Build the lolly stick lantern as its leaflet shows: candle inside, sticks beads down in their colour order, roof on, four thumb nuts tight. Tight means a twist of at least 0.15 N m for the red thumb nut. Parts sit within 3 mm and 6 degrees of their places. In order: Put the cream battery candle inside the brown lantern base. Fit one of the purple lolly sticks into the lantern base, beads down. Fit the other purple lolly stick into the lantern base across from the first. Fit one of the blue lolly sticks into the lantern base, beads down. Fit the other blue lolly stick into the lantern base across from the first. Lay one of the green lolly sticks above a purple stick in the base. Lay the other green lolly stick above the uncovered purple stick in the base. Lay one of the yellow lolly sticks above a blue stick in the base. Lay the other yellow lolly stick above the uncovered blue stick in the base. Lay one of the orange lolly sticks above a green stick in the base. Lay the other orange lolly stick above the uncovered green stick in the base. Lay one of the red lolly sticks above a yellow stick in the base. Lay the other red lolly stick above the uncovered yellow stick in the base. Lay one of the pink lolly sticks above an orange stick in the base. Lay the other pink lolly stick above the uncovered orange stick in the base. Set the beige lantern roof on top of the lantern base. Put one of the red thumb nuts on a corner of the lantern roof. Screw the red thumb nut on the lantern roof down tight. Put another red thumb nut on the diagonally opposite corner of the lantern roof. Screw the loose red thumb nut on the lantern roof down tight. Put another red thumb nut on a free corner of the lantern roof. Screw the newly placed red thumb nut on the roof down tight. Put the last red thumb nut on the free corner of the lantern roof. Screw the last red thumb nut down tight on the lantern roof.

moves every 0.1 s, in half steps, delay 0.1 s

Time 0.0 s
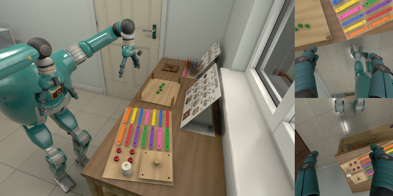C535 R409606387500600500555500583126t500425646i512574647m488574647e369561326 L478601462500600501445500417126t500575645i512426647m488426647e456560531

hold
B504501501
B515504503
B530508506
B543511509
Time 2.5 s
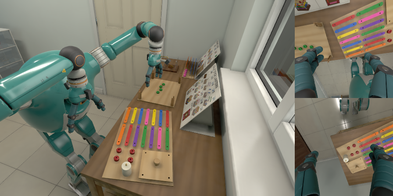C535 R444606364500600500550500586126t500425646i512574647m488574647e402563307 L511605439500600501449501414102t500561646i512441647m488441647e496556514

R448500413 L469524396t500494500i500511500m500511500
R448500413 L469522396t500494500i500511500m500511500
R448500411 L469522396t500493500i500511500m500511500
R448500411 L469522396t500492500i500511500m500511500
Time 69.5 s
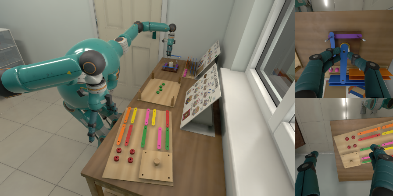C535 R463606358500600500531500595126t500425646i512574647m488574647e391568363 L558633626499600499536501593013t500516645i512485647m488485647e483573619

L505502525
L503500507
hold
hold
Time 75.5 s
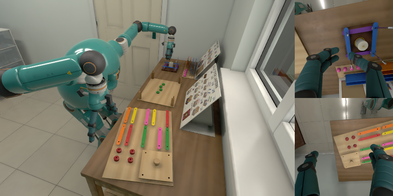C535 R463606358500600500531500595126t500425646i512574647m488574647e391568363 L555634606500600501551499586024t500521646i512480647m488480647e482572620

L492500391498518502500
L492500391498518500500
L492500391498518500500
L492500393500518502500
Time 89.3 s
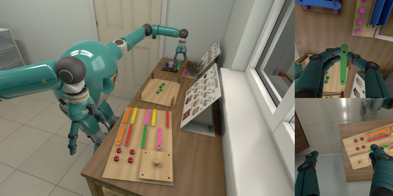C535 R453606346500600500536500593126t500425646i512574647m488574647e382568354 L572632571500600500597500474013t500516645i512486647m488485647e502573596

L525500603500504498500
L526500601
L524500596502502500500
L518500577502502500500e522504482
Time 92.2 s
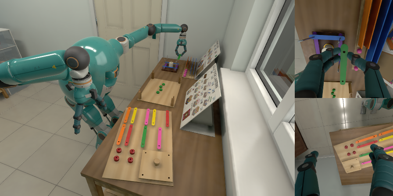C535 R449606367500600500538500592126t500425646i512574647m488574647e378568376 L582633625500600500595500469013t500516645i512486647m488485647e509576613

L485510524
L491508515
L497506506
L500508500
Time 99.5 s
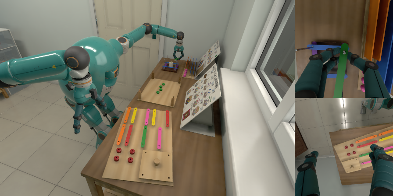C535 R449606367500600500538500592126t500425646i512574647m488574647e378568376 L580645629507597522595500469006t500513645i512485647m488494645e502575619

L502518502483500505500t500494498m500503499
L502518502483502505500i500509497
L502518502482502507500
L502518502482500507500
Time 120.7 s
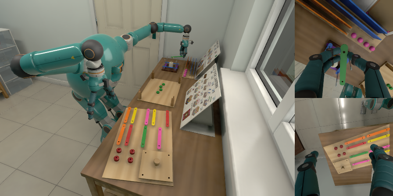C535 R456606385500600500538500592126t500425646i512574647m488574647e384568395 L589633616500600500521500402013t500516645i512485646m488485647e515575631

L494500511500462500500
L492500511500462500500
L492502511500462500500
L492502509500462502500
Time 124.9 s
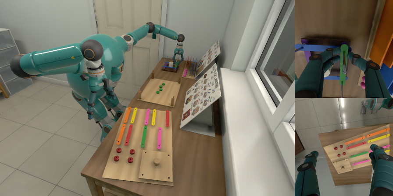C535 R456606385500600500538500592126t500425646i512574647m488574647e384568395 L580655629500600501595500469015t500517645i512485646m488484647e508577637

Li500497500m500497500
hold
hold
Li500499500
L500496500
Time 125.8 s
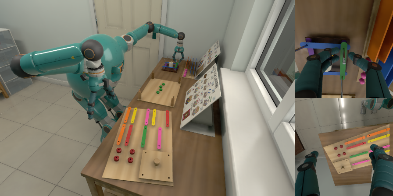C535 R456606385500600500538500592126t500425646i512574647m488574647e384568395 L580648629500600500595500469022t500520645i512481646m488481647e507576638

L490424469
L479452441500498500500
L471478417
L466494402500496502500
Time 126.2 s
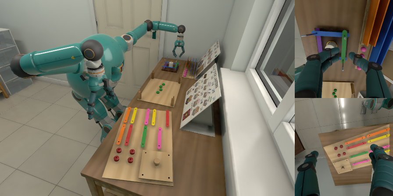C535 R456606385500600500538500592126t500425646i512574647m488574647e384568395 L577634620501600501595500470023t500521645i512481646m488481647e505573639

L463500397
L463500395498498502500
L463500395498498500500
L463502395500496500500
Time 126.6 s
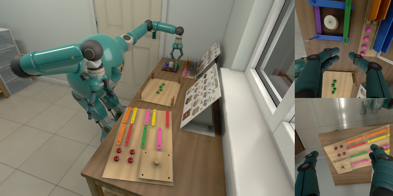C535 R456606385500600500538500592126t500425646i512574647m488574647e384568395 L569633597500600500596500472023t500521645i512481646m488481647e506572638

L463500397500496502500
L463500395e538506471
L465500396498498502500
L465498396498496500500
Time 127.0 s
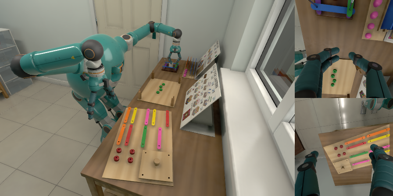C535 R456606385500600500538500592126t500425646i512574647m488574647e384568395 L560634574500600501597500474023t500521645i512481646m488481647e513574633

L463502397500496500500
L463502397
L463500397500496502500
L463498395
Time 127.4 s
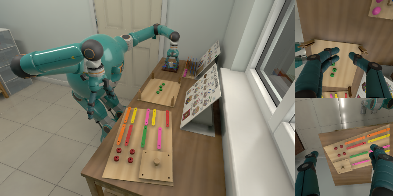C535 R456606385500600500538500592126t500425646i512574647m488574647e384568395 L552634551500600501597500477023t500521645i512481646m488481647e524577622

L463500395e548504420
L465500398498498500500
L463500395498496500500
L463502395500496500500
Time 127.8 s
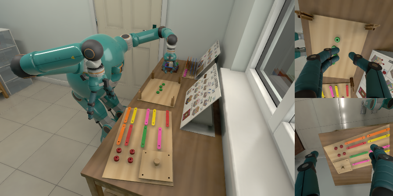C535 R456606385500600500538500592126t500425646i512574647m488574647e384568395 L544633528500600500598500479023t500521645i512481646m488481647e535578605

L463500397500496500500
L463500397
L463500397498498502500e510496396
L463500395498496502500
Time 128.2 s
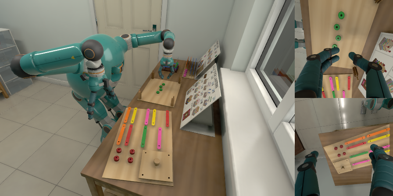C535 R456606385500600500538500592126t500425646i512574647m488574647e384568395 L536634505500600501598500481023t500521645i512481646m488481647e541580582

L465500396
L463502395500498500500
L463500397500498500500
L463502397498496500500
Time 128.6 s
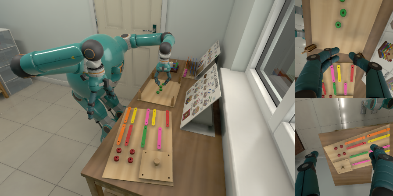C535 R456606385500600500538500592126t500425646i512574647m488574647e384568395 L528634482499600501599501483023t500521645i512481646m488481647e540580558

L463508397
L463514397498498498500
L464522399498498498500
L464532399498496500500
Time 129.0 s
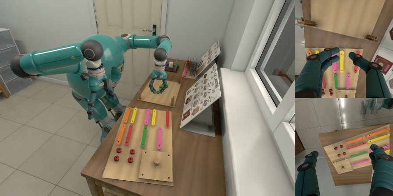C535 R456606385500600500538500592126t500425646i512574647m488574647e384568395 L521635462500600501599500486023t500521645i512481646m488481647e532581535

L466540402
L469542408498498500500
L475534430498498500500
L483524452
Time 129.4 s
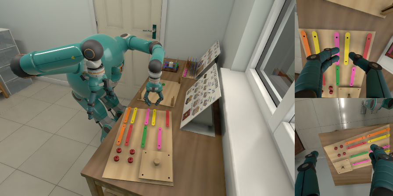C535 R456606385500600500538500592126t500425646i512574647m488574647e384568395 L513643441500600501599501488023t500521645i512481646m488481647e517585515

L494512477
hold
hold
L500502500
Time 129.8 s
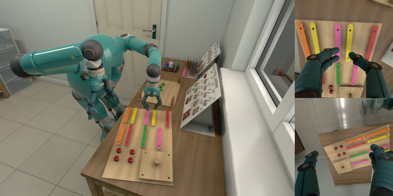C535 R456606385500600500538500592126t500425646i512574647m488574647e384568395 L511647434500600500599500488023t500521645i512481646m488481647e510587509

hold
B500496500
B501489500
B501482501
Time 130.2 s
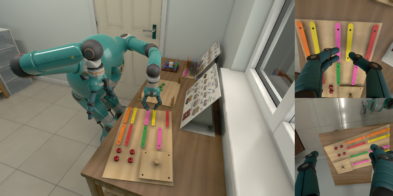C535 R455606385500600500538500592126t500425646i512574647m488574647e384568395 L510647433500600500599500488023t500521645i512481646m488481647e510588508

B502476501
B502471501
B502468501
B502468501
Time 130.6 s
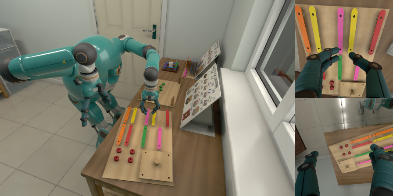C535 R452606374500600500538500593126t500425646i512574647m488574647e381568385 L507647423500600500599500488023t500521645i512481646m488481647e507588499

B502469501
B502472501
B502477501
B501483500
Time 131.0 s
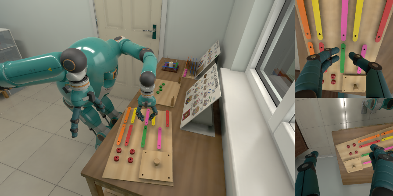C535 R448606361500600500537500593126t500425646i512574647m488574647e377568372 L503647410500600500599500489023t500521645i512481646m488481647e502588486

B501489500
hold
hold
hold
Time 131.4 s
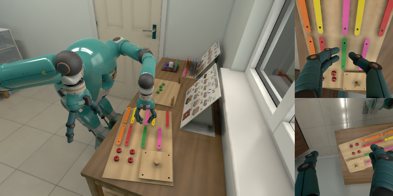C535 R447606357500600500537500593126t500425646i512574647m488574647e376568367 L502647406500600500599500489023t500521645i512481646m488481647e501588481

hold
hold
hold
hold
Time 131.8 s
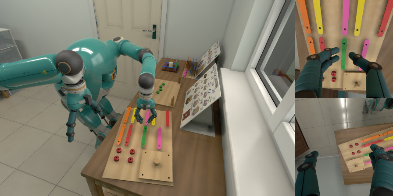C535 R447606358500600500537500593126t500425646i512574647m488574647e376568367 L502647407500600500599500489023t500521645i512481646m488481647e501588482

L500514500
L502528500
L502532500
L502528500
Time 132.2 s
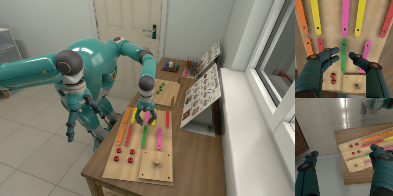C535 R447606358500600500537500593126t500425646i512574647m488574647e376568367 L502651407500600500599500489023t500521645i512481646m488481647e501589482

L500518500
hold
hold
L500500500
hold
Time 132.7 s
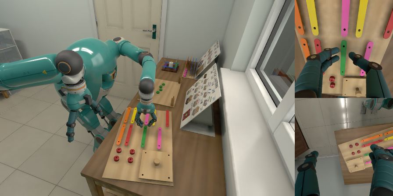C535 R447606358500600500537500593126t500425646i512574647m488574647e376568367 L502654407500600500599500489023t500521645i512481646m488481647e501591482

hold
L500514500
L498530500
L498540500
L500540500t500496500i500504500m500504500
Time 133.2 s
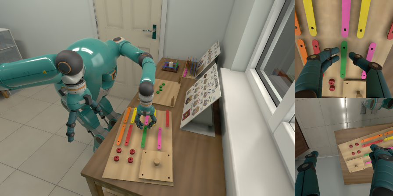C535 R447606358500600500537500593126t500425646i512574647m488574647e376568367 L502658407500600500599500489023t500521645i512481646m488481647e501593481

L500530500t500495500i500505500m500505500
L500516500m500505500
Lt500495500i500505500m500505500
Lt500498499i500501499m500502499
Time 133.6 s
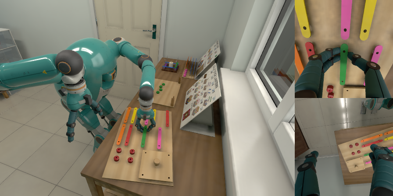C535 R447606358500600500537500593126t500425646i512574647m488574647e376568367 L502664407500600500599500489016t500517646i512484647m488484647e500597481

Lt500495498i500503498m500504498
Lt500492496i500506497m500506497
Lm500507498
Lt500492497
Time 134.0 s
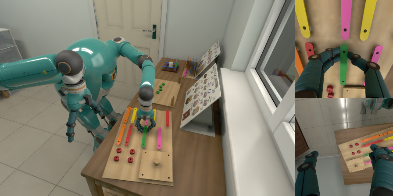C535 R447606358500600500537500593126t500425646i512574647m488574647e376568367 L502664407500600500599500489014t500516645i512485646m488485646e500597481

L500498500
L500480500
L501460504
L506442523
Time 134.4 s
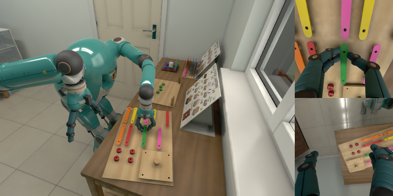C535 R447606358500600500537500593126t500425646i512574647m488574647e376568367 L502661407500600500599500489013t500516645i512485646m488485647e500596481

L511432547
L519440573500502500500
L521454590
L524460596
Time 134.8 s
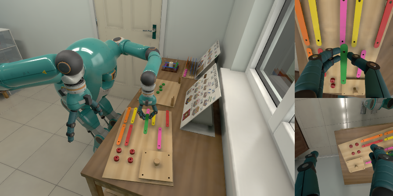C535 R447606358500600500537500593126t500425646i512574647m488574647e376568367 L505648419501600499599499488013t500516645i512485646m488485647e511588491

L524462596502502500500
L522462598502504500500
L522462598
L524468598502502502500
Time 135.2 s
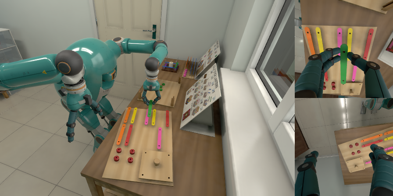C535 R447606358500600500537500593126t500425646i512574647m488574647e376568367 L510640438501600499599499487013t500516645i512485646m488485647e524582511

L526474601502504502500
L525480603
L525486603502502500500
L525494603502502500500
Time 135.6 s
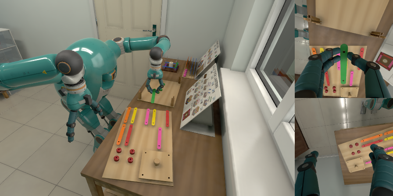C535 R447606358500600500537500593126t500425646i512574647m488574647e376568367 L516633463500600499599500484013t500516645i512485646m488485647e531579533

L525498603502504500500
L525500603
L525500603
L525500603502502500500e474488605
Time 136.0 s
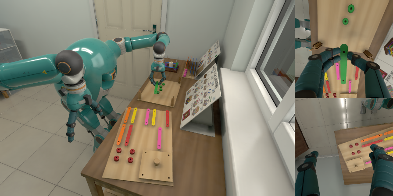C535 R447606358500600500537500593126t500425646i512574647m488574647e376568367 L521633483500600499598500483013t500516645i512485646m488485647e531579557

L525500603502504500500
L525500603
L525500603500502500500
L525500603500504500500
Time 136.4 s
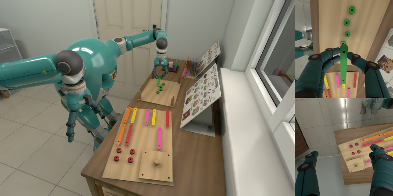C535 R447606358500600500537500593126t500425646i512574647m488574647e376568367 L526633506500600500598500481013t500516645i512485646m488485647e523578580

L525500603
L525500603502502500500
L525500605502502500500
L525500603500502500500
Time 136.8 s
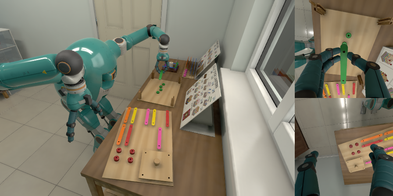C535 R447606358500600500537500593126t500425646i512574647m488574647e376568367 L532633531500600500598500478013t500516645i512485646m488485647e509575600

L525500603500502500500
L525500605502504500500m500507497
L525500605
L525500603500502500500
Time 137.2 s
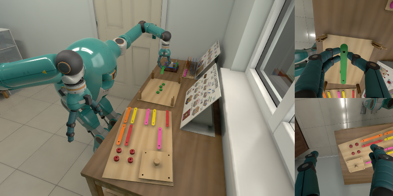C535 R447606358500600500537500593126t500425646i512574647m488574647e376568367 L538633554500600500597500476013t500516645i512485646m488486647e493570612

L525500603500502498500e449490521
L525500603500504498500e456496518
L525500603
L525502605502502500500
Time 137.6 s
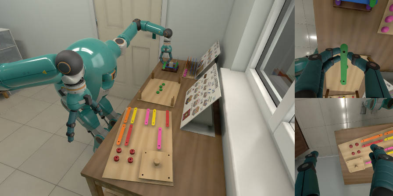C535 R447606358500600500537500593126t500425646i512574647m488574647e376568367 L543633577500600499597500474013t500516645i512485646m488486646e481568617

L525502603502502500500
L525502603
L525502603500504498500
L525502603
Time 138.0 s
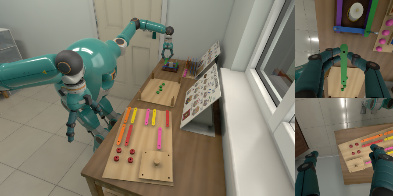C535 R447606358500600500537500593126t500425646i512574647m488574647e376568367 L548633597499600500596500473013t500516645i512485646m488486646e477566618

L525502603e512510500
L525504603502502500500e521514498
L524504598502504500500e528512493
L518504577e524510492
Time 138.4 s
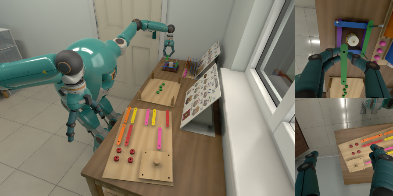C535 R447606358500600500537500593126t500425646i512574647m488574647e376568367 L554634623500600499596500471013t500516645i512485646m488486646e480568618

L513502551e520508494
L507500526e511504496
Le500504500
hold
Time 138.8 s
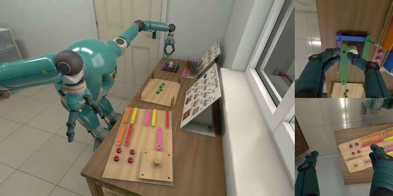C535 R447606358500600500537500593126t500425646i512574647m488574647e376568367 L557634633499600499595501470013t500516645i512485646m488486646e484570616

L500500498500500498500
hold
hold
L494500509500504500500
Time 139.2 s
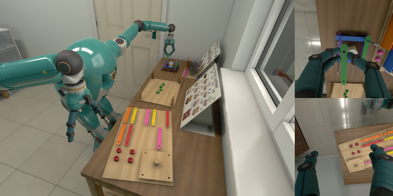C535 R447606358500600500537500593126t500425646i512574647m488574647e376568367 L557634633500600500595500470013t500516645i512485646m488486646e484570617

L488502518500506500500
L486502520500506500500
L488502518500506500500
L491502513
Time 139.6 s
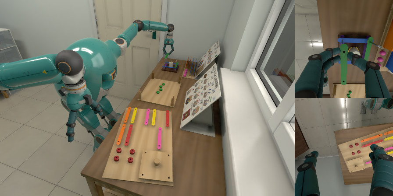C535 R447606358500600500537500593126t500425646i512574647m488574647e376568367 L554635636500600500594500466013t500516645i512485646m488486646e482570617

L497506506
L500508502
L500512500
L500512500
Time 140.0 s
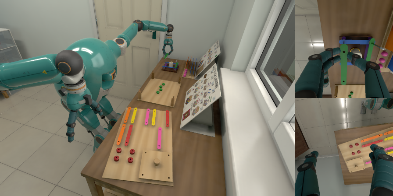C535 R447606358500600500537500593126t500425646i512574647m488574647e376568367 L554636637500600500594500465013t500516645i512485646m488486646e482569617

L500512500
L500508500
L500504500
hold
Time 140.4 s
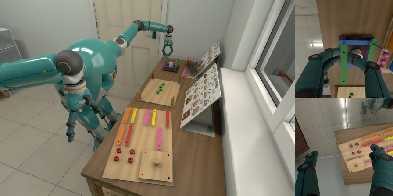C535 R447606358500600500537500593126t500425646i512574647m488574647e376568367 L554638637500600500594500465013t500516645i512485646m488486646e482570617

hold
L500512500
L500526500
L500548498
L500564498
